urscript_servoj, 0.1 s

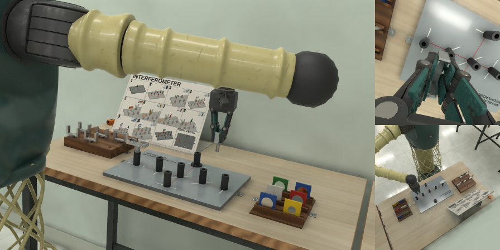R joints 79 70 92 118 83 85 37, 621 -358 183, 0 1 -100, -20 98 1, 14. Torso joints 822. Base. Camera -590 -910 590, 84 47 -28, 51 -86 9
servoj([1.3865, 1.2159, 1.6070, 2.0681, 1.4566, 1.4752, 0.6545])
rq_move(224)
set_torso([0.822])
set_base([0.000, 0.000, 0.0000])

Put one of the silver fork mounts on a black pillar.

servoj([1.3655, 1.2505, 1.5789, 2.0389, 1.4278, 1.4327, 0.6966])
rq_move(255)
set_base([0.000, 0.000, 0.0001])
